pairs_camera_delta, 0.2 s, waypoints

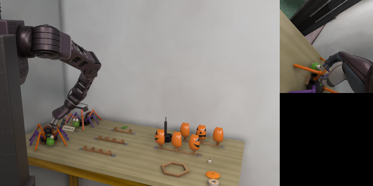R -418 173 1430, -33 85 42, -60 16 -78, 27, tips 13 20 105, 20 59 106, 6 59 106, -8 34 54, -18 32 49. Base. Camera 611, 0 -97 -24

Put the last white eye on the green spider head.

position x=+5 y=-22 z=-9 rotation rx=-0.1 ry=-0.1 rz=+0.0 grip=+1 thumb thumb_x=+0 thumb_y=+0 thumb_z=+0 index index_x=+0 index_y=+1 index_z=+0 middle middle_x=+0 middle_y=+0 middle_z=+0 ring ring_x=+0 ring_y=+0 ring_z=+1 little little_x=+0 little_y=+0 little_z=+0
